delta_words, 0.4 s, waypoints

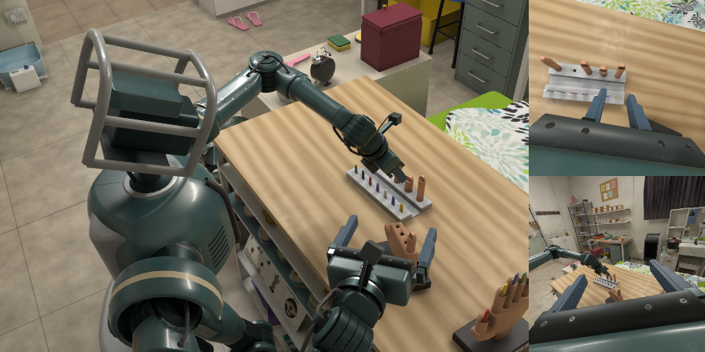R 130 637 575, 44 7 90, 89 -13 -43, 110. L 241 946 1047, 49 84 23, 42 1 -91, 36. Base. Camera 1878, -6 66 75, 100 10 0

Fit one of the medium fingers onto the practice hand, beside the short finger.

R right 0 L left 6 down 13 away 89 tipaway 2 ccw 45 tipright 1 B500500500
